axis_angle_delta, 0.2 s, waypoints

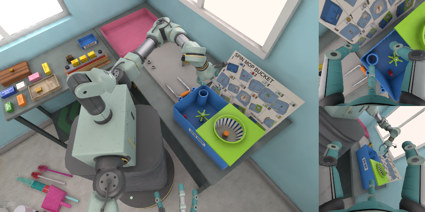R 263 -251 291, -1 100 -7, 93 4 38, 142, tips 0 -82 147, 71 41 147, -71 41 147. L 503 255 241, 47 3 -88, 34 -93 15, 76, tips 0 54 147, 37 -21 147, -37 -21 147. Base. Camera 248 -305 984, -3 51 -86, 100 -6 -8

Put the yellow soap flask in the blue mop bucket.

right rotation: -0.96 -0.28 0.08 0.1
left position: -1.2 6.7 -0.8; rotation: 0.92 -0.24 0.31 4.7; gripper: 5.6; thumb: 0.0 -1.1 0.0; index: -1.0 0.6 0.0; middle: 1.1 0.6 0.0
base: 0.0 0.0 0.0
